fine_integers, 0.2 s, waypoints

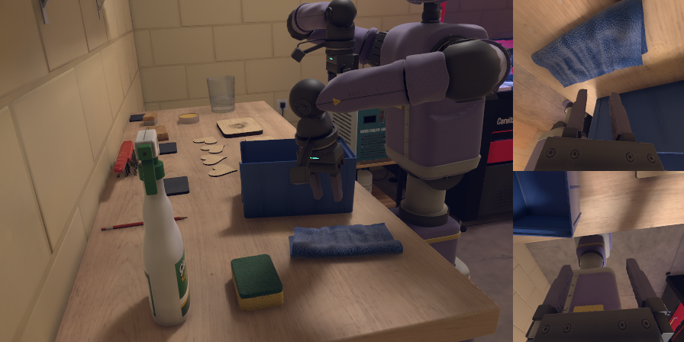R 219 -61 213, 0 0 -100, 0 -100 0, 68. L 350 213 98, -22 -7 -97, 70 -71 -11, 28. Camera 598 838 408, -18 -91 -37, -98 21 -5
21871,-6132,21257,31393,-8,-20,6800,35027,21321,9802,-28614,-11944,3565,2768

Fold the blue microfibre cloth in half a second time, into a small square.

21901,-6129,21248,31405,-7,-16,6800,36945,21386,9707,-27656,-14058,3788,2768
